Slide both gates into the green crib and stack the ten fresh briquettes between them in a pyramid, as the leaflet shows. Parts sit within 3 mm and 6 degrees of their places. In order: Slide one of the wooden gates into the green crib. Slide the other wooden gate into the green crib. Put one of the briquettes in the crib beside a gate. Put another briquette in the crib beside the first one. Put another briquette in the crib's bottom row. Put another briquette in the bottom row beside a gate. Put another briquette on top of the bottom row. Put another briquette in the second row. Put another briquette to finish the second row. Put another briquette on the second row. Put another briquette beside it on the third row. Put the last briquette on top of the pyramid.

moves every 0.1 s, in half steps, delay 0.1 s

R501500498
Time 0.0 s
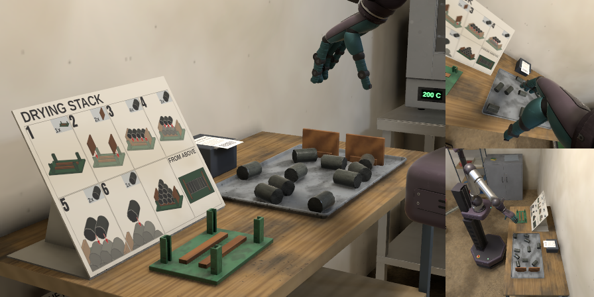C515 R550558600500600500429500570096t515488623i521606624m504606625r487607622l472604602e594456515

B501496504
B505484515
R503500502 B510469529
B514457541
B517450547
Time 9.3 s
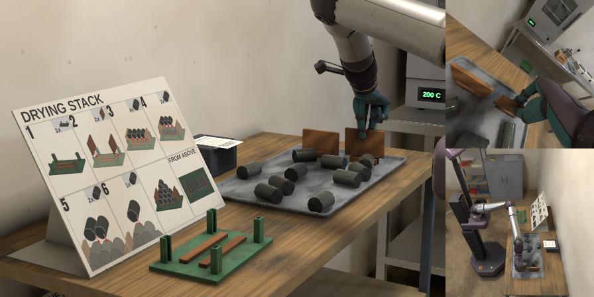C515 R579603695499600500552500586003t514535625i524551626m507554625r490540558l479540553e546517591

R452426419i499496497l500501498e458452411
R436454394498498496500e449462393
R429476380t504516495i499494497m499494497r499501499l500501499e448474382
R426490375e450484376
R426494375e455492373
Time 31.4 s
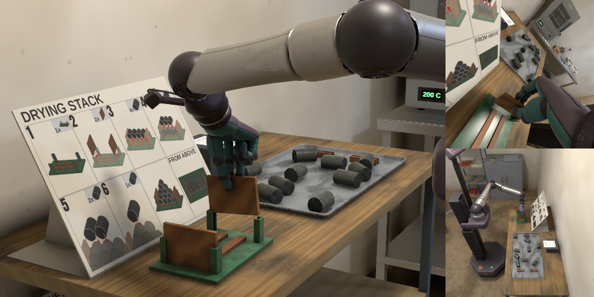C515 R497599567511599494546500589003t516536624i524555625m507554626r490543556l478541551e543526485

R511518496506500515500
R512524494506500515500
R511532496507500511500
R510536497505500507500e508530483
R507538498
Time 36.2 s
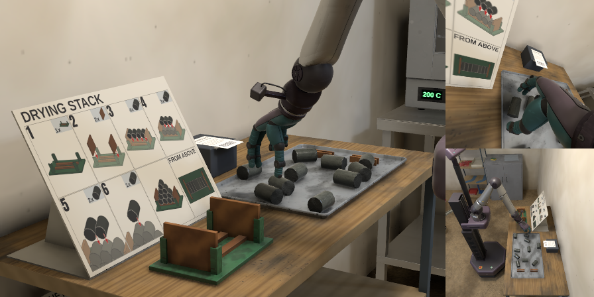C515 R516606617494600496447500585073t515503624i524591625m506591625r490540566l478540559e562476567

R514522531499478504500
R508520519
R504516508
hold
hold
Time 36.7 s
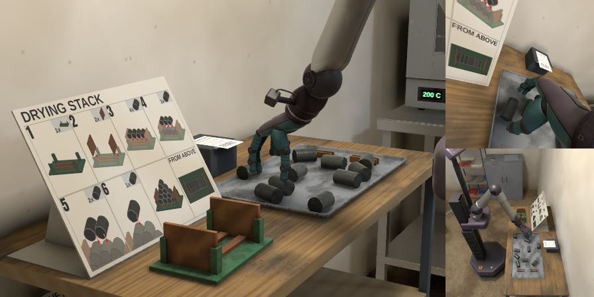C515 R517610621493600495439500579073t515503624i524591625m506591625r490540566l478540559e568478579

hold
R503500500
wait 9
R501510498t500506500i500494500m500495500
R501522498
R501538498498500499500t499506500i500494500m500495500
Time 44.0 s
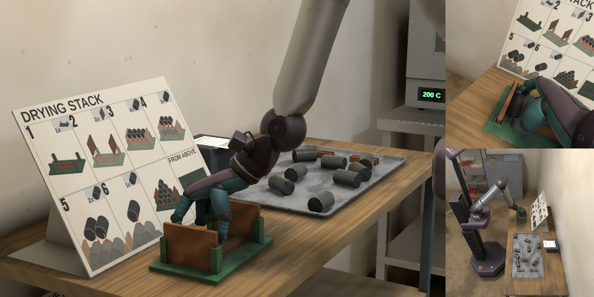C515 R483616537484594469412500547051t515514624i524579626m506579626r490542556l478542551e546487556

Rt500497500i500503500m500503500
Rt500495500i500505500m500505500
Rt500488500i500512500m500513500r500500503l500499502
Rt500491500i500509500m500510500r500499504l501498505
Rt500495500r500498507
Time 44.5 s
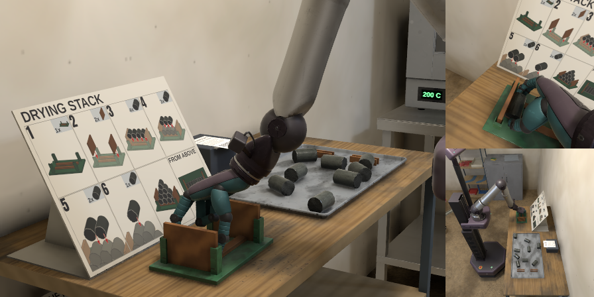C515 R483616537484594469412500547069t515505624i524589626m507589626r490542558l478541552e546487556

R502494501m500500499l500499502
R502482501r500499505l500500502
R503466502r500500502
R505438504r500500502
R505410509l500500502
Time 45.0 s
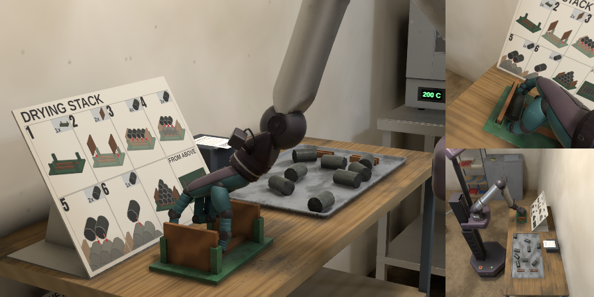C515 R483613537484594469412500547074t515502624i524591626m507591625r490540565l478539557e549483555

R515398527504504498500
R524402550505510497500
R538432578509516495500l501500501
R548466604509520495500
R552494621511520493500
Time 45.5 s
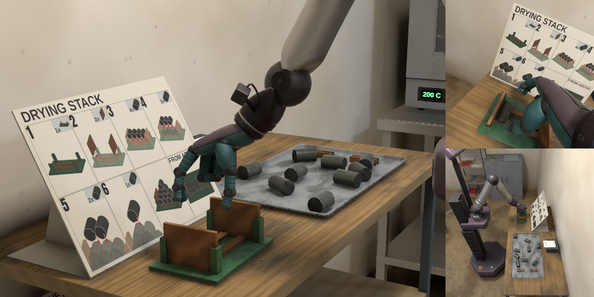C515 R487596546484595474415500552074t515502624i524591626m507591625r490540566l479539559e563470550

R555506627509520492500
R555510627509520492500
R558512627511522493500
R558512627512522492500
R556512629510522490500
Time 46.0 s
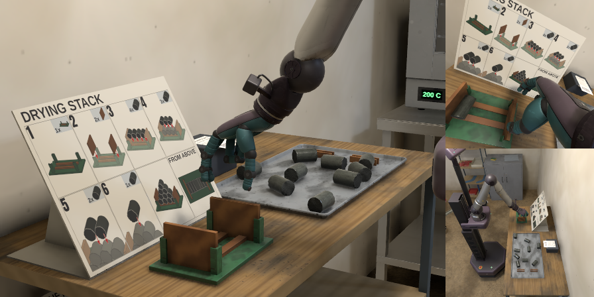C515 R498598572486597482423500564074t515502624i524591626m507591625r490540566l479539559e567470557

R556512629510520490500
R556514629509520492500
R558514627509522492500
R556514629510522490500
R555512627509522489500
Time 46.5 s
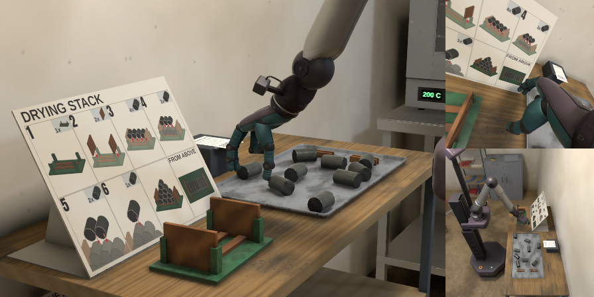C515 R508601598490599490433500575074t515502624i524591626m507591625r490540566l479539559e568471564

R555512627509522489500
R554512625509520489500
R554514622507520491500
R548518610507518491500
R541522593506516492500
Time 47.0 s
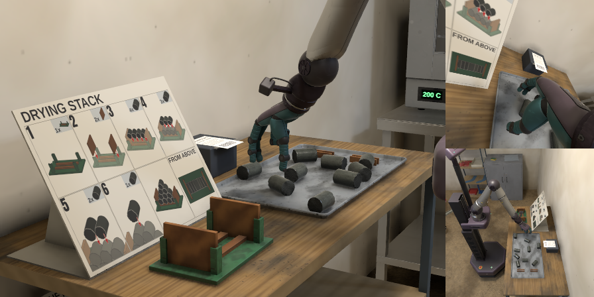C515 R519604624496600497445501583074t515502624i524591626m507591625r490540566l479539559e566476572

R529526569505512494500
R522528546504510495500
R513524526
R508516512
hold
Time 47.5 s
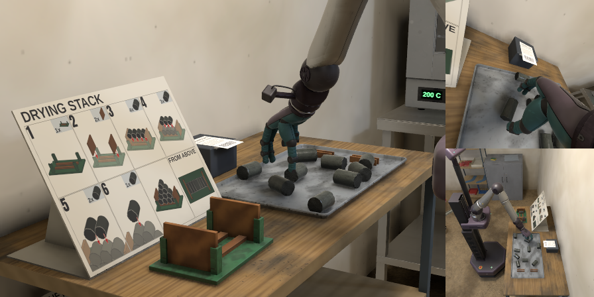C515 R524609636500600499451500587074t515502624i524591626m507591625r490540566l479539559e562481576

R503504500
hold
hold
hold
hold
hold
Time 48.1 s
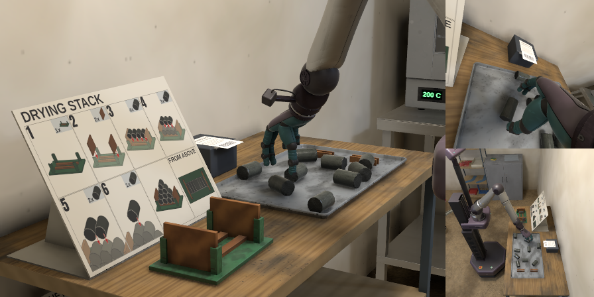C515 R524610636500600500452500588074t515502624i524591626m507591625r490540566l479539559e561481576

hold
R501498498
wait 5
R501510498t500505500i500496500m500495500
R502522497
R502540497t500505500i500496500m500495500
R503548500t500505500i500496500m500495500
R503546500t500505500i500496500m500495500
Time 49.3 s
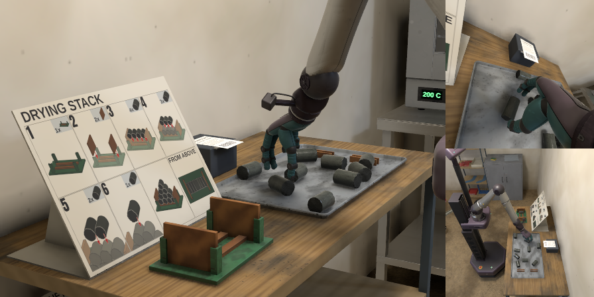C515 R524614636500600500452500587064t515507624i524587626m507586625r490540566l479539559e559484579

R503534500i500496500m500495500
R501520498t500504500i500496500m500495500
Rt500504500i500495500m500495500
Rt500504500i500495500m499500500
Rt500499500i500495500m500501500
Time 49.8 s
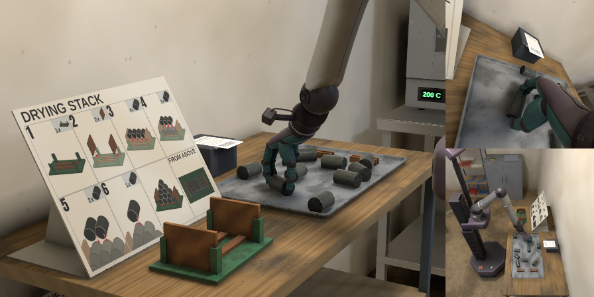C515 R524620636500600500452500587053t515512624i524580626m507579625r490540566l479539559e558488581

Rt500502500i500499500m500499500
R503498500t500508499i499496499m500495499r500500498l500500499
R503486500t501515499i499494499m500493499r500500497l500500497
R503468500t501516498i499493499m500493499
R500438497500498500500i499492499m500492499r500500497l501500497
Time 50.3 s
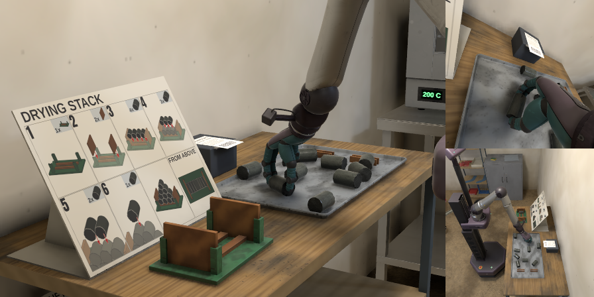C515 R524619636500600500452500588051t515513624i524579625m506579625r490540564l479539557e559486580

R497412490500494500500r500500497l501501498
R486402466500488500500l501501498
R477406436500482500500r500500497l500500498
R464432407500480500500
R457458387500478500500r500501497l500500498
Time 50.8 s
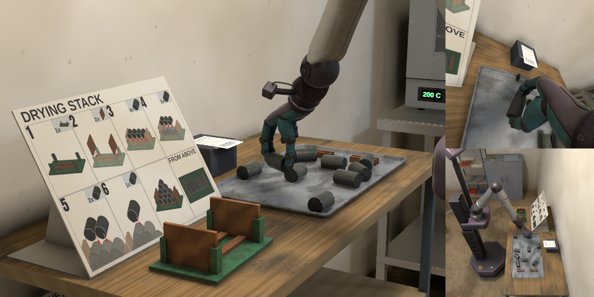C515 R522602630500600500446500584050t515514624i523579625m506579625r490540560l479540554e565474568

R453478376500478500500
R451486372500478500500
R449490371500478500500r500501499l500501499
R449492371500478500500
R449492371500478500500
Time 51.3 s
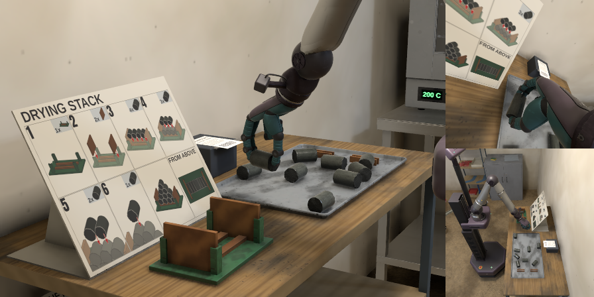C515 R511598605500600500434500575050t515514624i523579625m506579625r490541557l479541552e563471551

R449490371499478502500r499501499l500501499
R449490371497478500500
R449492371498478499500
R449492371500478500500
R449492371500478500500
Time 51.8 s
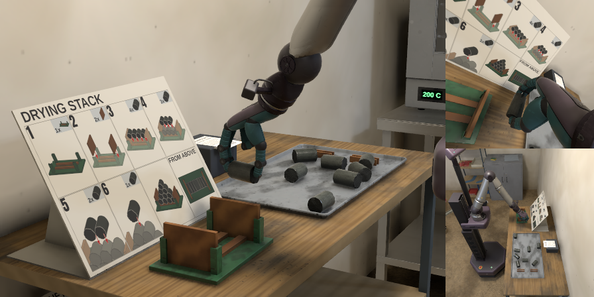C515 R501597579500600500423501564050t515514624i523579625m506579625r490542556l478542551e561471532

R451492372499478502500
R453492376499478502500
R459496388500480500500
R465502403500482500500
R472512426500486500500
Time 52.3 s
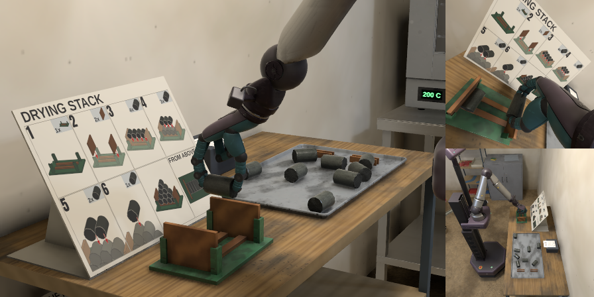C515 R491596554500600500414500551050t515514624i523579625m506579625r490542556l478542551e562474515

R481518449
R490518471
R497514485499498502500
hold
hold
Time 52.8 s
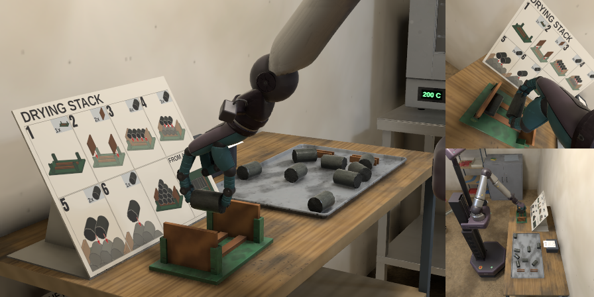C515 R487599545500600500412500547050t515514624i523579625m506579625r490542556l478542551e560477511

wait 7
R504498501
hold
hold
R503498502
hold
hold
Rt500515498i500493500m499492498r500501499
R503506500
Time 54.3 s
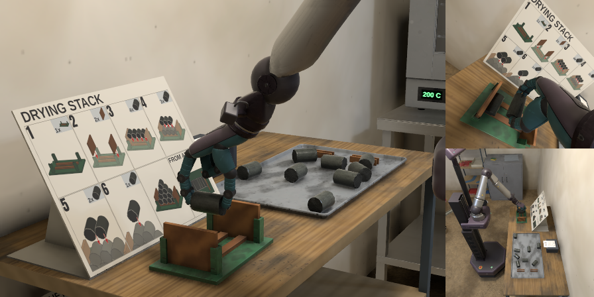C515 R487599545500600499412500547050t515514624i523579625m506579625r490542556l478542551e560476512

R503518500
R501538498
R501560498500498500500
R500572497
R501570498
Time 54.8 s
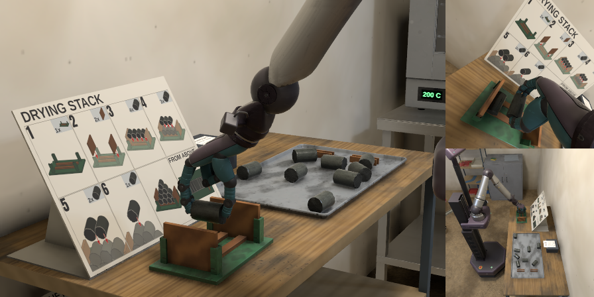C515 R487606545500600500411500547050t515514624i524579626m506579625r490543556l478542551e554481514

R502556497500500500500
R502540497
R503524500
hold
hold
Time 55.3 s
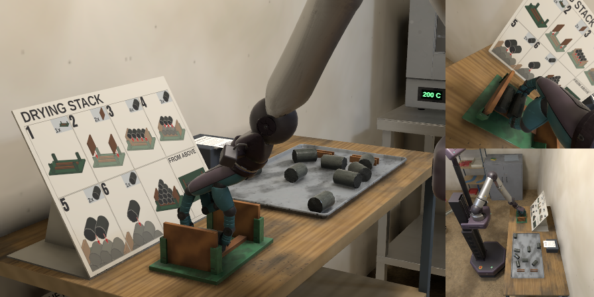C515 R487616544500600500411500546050t515514624i524579626m506579625r490543556l478542551e548486515

hold
Rt500511499i500495499m500494499
Rt500504500i500498500m500498500
Rt500499500i500501500m500501500
Rt500497500i500503500m500503500
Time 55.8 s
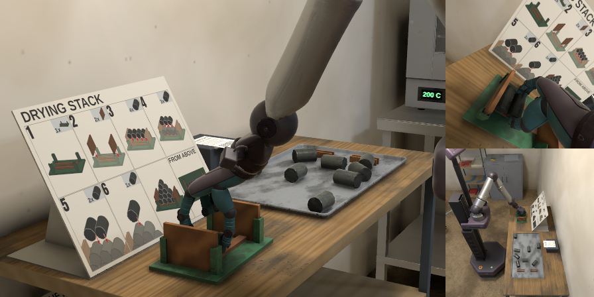C515 R487616544500600500411500546053t515512624i524580626m506580625r490543556l478542551e548486515

Rt500495500i500505500m500505500
Rt500489500i500513500m500512500r500500503l501498503
Rt500492500i500510500m500510500r500499503l500499503
Rr500498507l501498505
R503494500r500499503l500499503
R503482500
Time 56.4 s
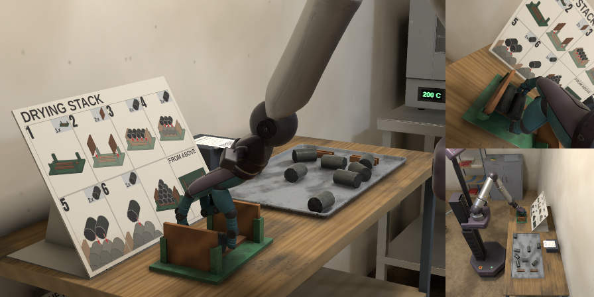C515 R487616544500600500411500546074t515502624i524591626m506591625r490541561l478540555e548486515

R502462501r500500502l500500502
R502430501i500499500
R506404505
R522396527500502500500r500500502l500500502
R542408554500506500500r500500502
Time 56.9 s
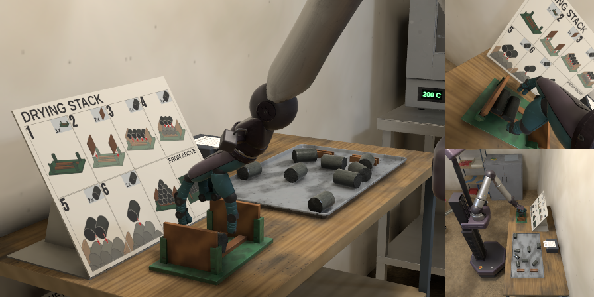C515 R487605545500600500411500546074t515502624i524591626m506591625r490541563l478540558e558478513

R563442585500508500500l501500501
R576474604500508500500r500499501
R585496615500508500500l501499501
R587506619500508500500
R589508619500508500500
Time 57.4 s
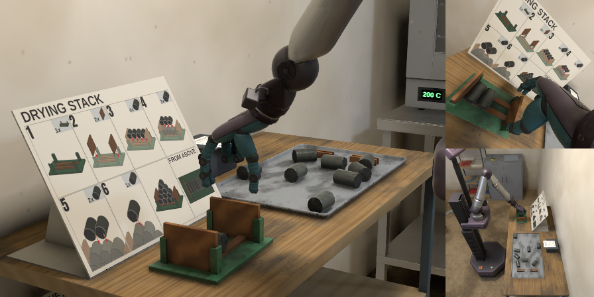C515 R500596563500600500414500551074t515502624i524591626m506591625r490540566l479539560e565468532

R589510619500508500500
R589510619500508500500
R589510619500508500500
R588510621500508500500
R591510620500508500500
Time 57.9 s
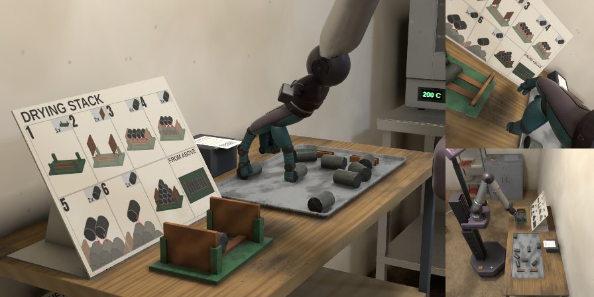C515 R517599587501600500417501556074t515502624i524591626m506591625r490540566l479539560e572466557

R591510620500508500500
R591510620500508500500
R590510622500510500500
R590510622500510500500
R590510622502510501500
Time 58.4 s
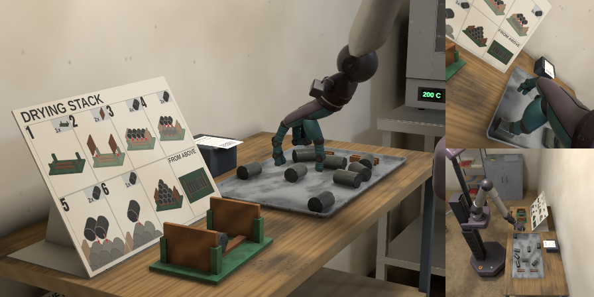C515 R535601611501600500420501560074t515502624i524591626m506591625r490540566l479539560e586469577

R591510620502508501500
R591510620502508501500
R589512616500508500500
R582514609500508500500
R572518596500508500500
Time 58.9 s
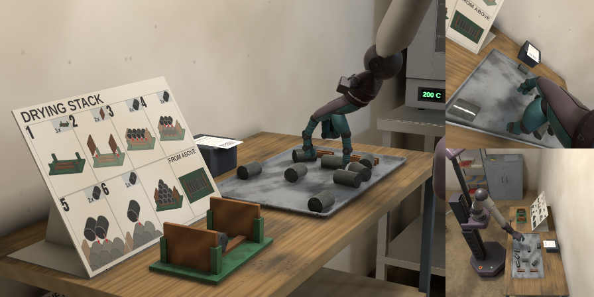C515 R552604636501600500424501565074t515502624i524591626m506591625r490540566l479539560e607475593

R557524573502506501500
R540528549502506501500
R523524529
R512518514
hold
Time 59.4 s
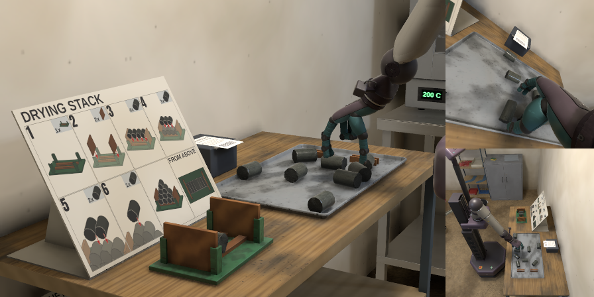C515 R561609648500600500426500567074t515502624i524591626m506591625r490540566l479539560e617482600

hold
hold
hold
hold
R501500496
R499500494
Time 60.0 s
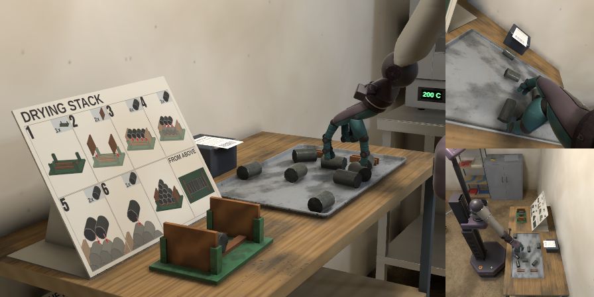C515 R561610649500600500426500568074t515502624i524591626m506591625r490540566l479539560e616482601

hold
hold
hold
R501508496500498500500t500505500i500496500m500495500
R502520494
R502536494t500505500i500496500m500495500
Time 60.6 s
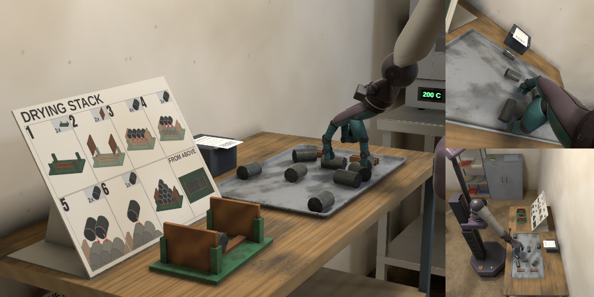C515 R561610648500600500426500567070t515504624i524589626m506589625r490540566l479539560e615483601

R502546494500498500500t500505500i500496500m500495500
R502542497t500505500i500496500m500495500
R502532497t500504500i500496500m500495500
R503518500t500504500i500496500m500495500
Rt500504500i500495500m500495500
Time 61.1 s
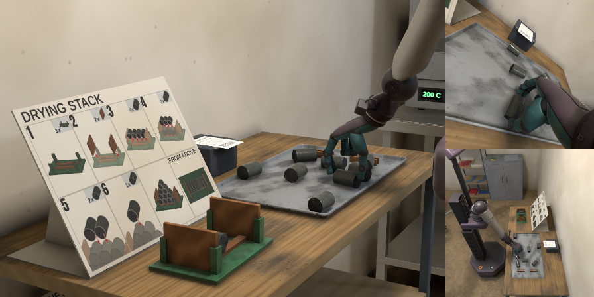C515 R562618648500600500425500567056t515511624i524583626m506581625r490540566l479539560e611487605

Rt500504500i500495500m500495500
Rt500499500i500495500m501500500
Rt500502500i500499500m500499500
Rt501509499i499497499m500496499r500501499l500501498
Rt501515498i499495499m500493498r500500497l501500497
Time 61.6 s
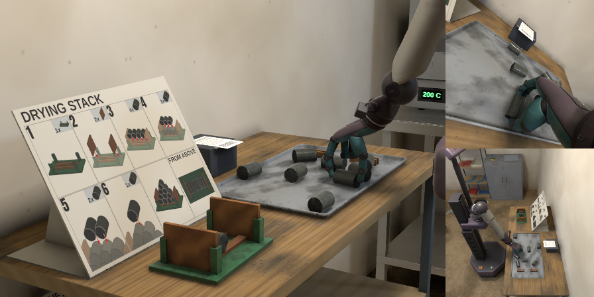C515 R562619648500600500425500567053t515511624i524579626m506579626r490540566l479539560e610487606

R501496498t501516498i499493499l501500497
R500484497t501516498i499492499m500492498r500500497l501500497
R500464497r500500497
R496432492r500500497l500500498
R490406484501498498500i500492499r500500497l500500498
